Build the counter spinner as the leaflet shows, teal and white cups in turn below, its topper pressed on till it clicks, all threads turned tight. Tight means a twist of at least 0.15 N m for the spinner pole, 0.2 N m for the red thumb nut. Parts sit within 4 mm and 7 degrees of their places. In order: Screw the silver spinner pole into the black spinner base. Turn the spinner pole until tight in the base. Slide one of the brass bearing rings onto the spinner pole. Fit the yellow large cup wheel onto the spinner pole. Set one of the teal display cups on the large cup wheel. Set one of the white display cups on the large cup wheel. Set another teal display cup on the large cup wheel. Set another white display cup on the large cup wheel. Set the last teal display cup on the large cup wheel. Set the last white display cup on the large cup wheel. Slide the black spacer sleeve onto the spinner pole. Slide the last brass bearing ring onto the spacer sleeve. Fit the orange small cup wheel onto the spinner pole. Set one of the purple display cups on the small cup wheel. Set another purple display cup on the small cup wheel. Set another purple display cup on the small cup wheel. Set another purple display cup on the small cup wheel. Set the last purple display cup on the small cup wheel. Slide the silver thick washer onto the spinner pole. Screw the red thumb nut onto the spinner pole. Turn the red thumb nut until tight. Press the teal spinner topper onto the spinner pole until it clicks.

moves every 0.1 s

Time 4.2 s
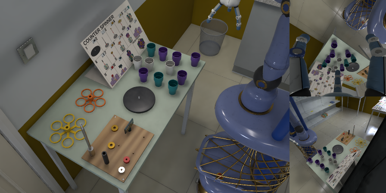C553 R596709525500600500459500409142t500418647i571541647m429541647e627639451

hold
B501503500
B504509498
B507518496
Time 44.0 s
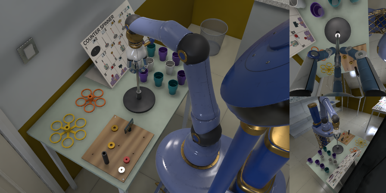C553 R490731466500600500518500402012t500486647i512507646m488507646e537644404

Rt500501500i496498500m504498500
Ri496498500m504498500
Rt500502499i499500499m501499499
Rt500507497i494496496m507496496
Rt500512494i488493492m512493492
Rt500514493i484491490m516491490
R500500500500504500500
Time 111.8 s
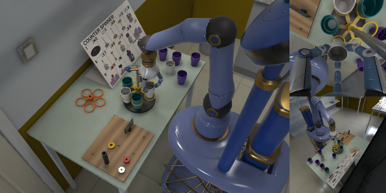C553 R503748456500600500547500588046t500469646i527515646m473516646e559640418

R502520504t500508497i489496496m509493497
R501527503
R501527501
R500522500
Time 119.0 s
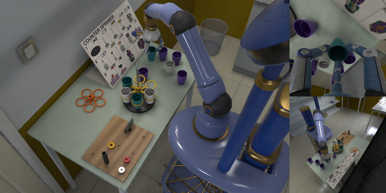C553 R507758525499600501546500589046t500469646i527516646m473515646e535663458

R504480448499505499500
R504480449499504500500
R503481448499504500500
R503482447498505499500
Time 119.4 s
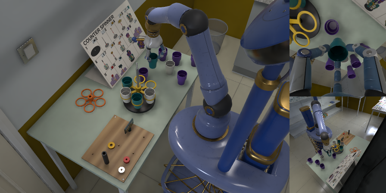C553 R509750504499600501552499586046t500469646i527516646m473515646e542649442

R502486447498506499500
R499489447499507500500
R495495450499510500500
R492501454499512499500
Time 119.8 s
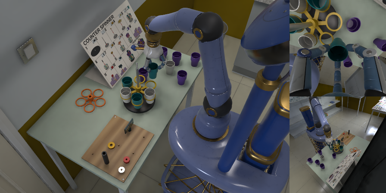C553 R508746482499600501562500579046t500469646i527516646m473515646e551642428

R491505465499511499500
R492505475499508500500
R496503488499505500500
hold
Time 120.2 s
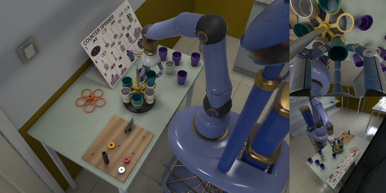C553 R505748474500600500570500572046t500469646i527516646m473515646e553641424

R500500500499500500500
hold
hold
R499510501
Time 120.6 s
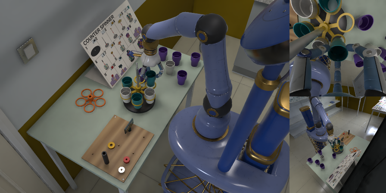C553 R505748474500600500569500572046t500469646i527516646m473515646e552641424

R499520502
R500526501
R500526500m510495497
R500522500
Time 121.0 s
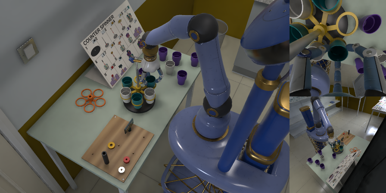C553 R505759474500600499569500572046t500470646i528516646m473515646e547643427

R500516500
hold
R501502500
hold
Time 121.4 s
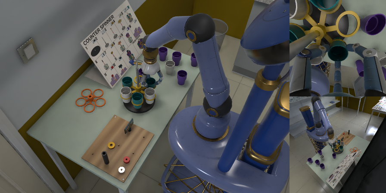C553 R505762474500600500569500572046t500470646i528516646m474515646e545644429

hold
R500500500t500505499i493495498m508496498
R500498500t500502499i497498499m503499499
R500491500t500499500i501500500m499500500
R501483501t500499500i501501500m499501500
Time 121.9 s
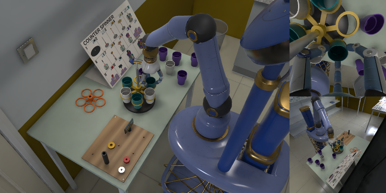C553 R505760474500600500569500572049t500468646i529516646m472516646e546644428

R505480504500497500500t500498500i501501500m498501500
R511483510500495500500t500498500i502501500m498501500
R518489522500494500500t500494500i505503500m495503500
R524495533500494500500t500490500i508505500m491505500
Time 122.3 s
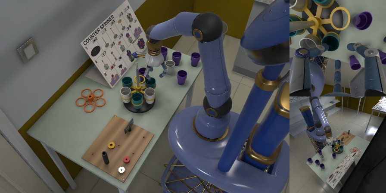C553 R511753480499600500564501577057t500464646i532518646m469518647e550642427

R527502540500495499500
R528508543500496499500
R527514544500496500500
R527517543501496500500
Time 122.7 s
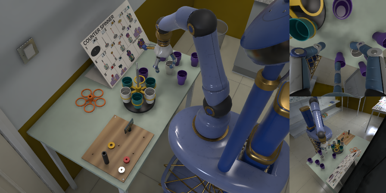C553 R522757498500600499559501581070t500457646i537522646m463522647e548646437

R526518541501497500500
R523517537501497500500
R518514530
R513510521501499500500
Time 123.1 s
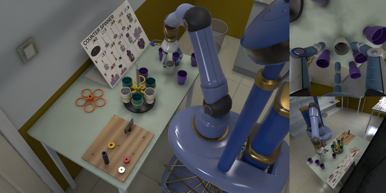C553 R531764512500600499556501583070t500457646i537522646m463522646e546651449

R507504510
R502501503
hold
hold
